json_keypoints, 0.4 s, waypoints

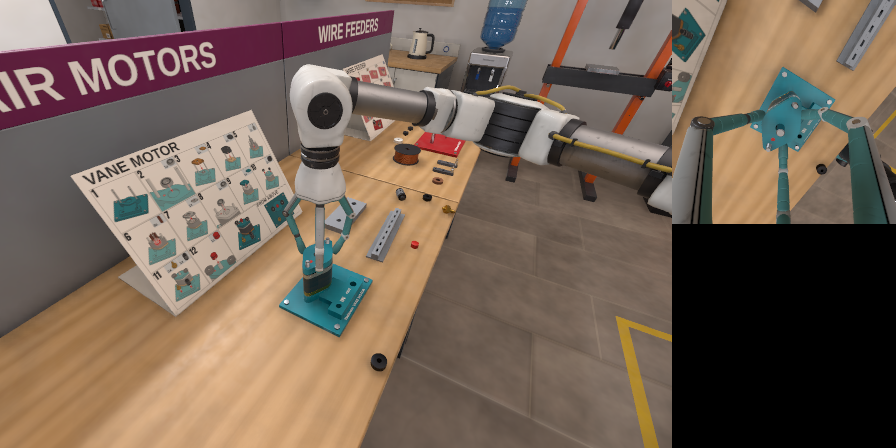R 633 -176 955, 0 0 -100, -100 8 0, 57, tips 0 -38 199, 31 15 199, -29 15 199. Base. Camera 442 228 1377, 29 -74 -61, -92 -40 4
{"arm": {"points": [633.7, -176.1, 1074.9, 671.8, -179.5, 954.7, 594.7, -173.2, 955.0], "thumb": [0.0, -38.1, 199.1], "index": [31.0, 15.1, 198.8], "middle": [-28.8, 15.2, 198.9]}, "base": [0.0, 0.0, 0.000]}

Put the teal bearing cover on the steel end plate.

{"arm": {"points": [632.0, -179.3, 1073.5, 662.5, -181.8, 953.3, 600.1, -176.8, 953.7], "thumb": [0.0, -23.2, 196.7], "index": [19.2, 5.1, 195.8], "middle": [-19.8, 5.4, 195.9]}, "base": [0.0, -0.1, 0.000]}
